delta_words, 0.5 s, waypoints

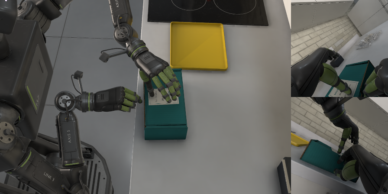R -29 978 683, 76 64 11, 65 -76 -6, 7, tips 15 31 124, 15 62 125, 6 44 74, -10 40 66, -21 39 60. L 50 899 653, 38 76 -53, -44 65 62, 96, tips 15 13 123, 21 -104 125, 4 -106 125, -13 -107 121, -28 -101 104. Base. Camera 1023, 0 81 59, 100 0 0

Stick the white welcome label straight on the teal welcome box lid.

R right 0 open 1t500500500i500500500m500500501r501500500l500500500 L right 36 up 19 near 10t500500500i500498500m500500500r500500501l499497498 B500500500
